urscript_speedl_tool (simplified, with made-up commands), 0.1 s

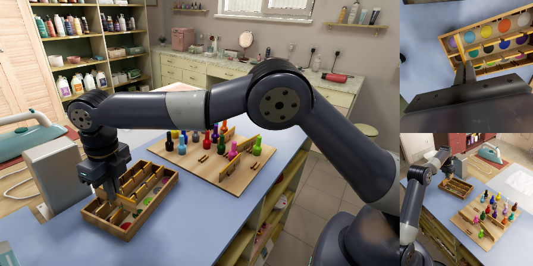R -204 408 390, 0 100 0, 42 0 91, 3. Base. Camera 492, 1 51 86, 100 -2 0

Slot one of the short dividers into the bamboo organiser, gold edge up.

speedl(in_tool([-0.004, -0.002, 0.030, 0.00, 0.00, 0.00]), a=5)
rq_move(247)
set_base([0.000, 0.000, 0.00])
